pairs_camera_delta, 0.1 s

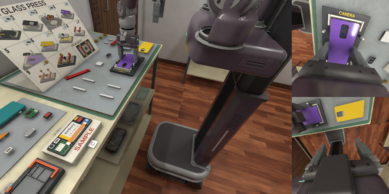R 62 -403 729, -6 73 68, 30 -64 71, 94. L -90 -196 745, -6 74 67, -95 -24 19, 68. Base. Camera 1253, 6 -73 -68

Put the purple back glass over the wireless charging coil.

R: position x=+0 y=+0 z=+0 rotation rx=+0.0 ry=+0.0 rz=+0.0 | L: position x=+0 y=+2 z=+2 grip=-10 | base forward=+0 left=+0 turn_left=+0.0
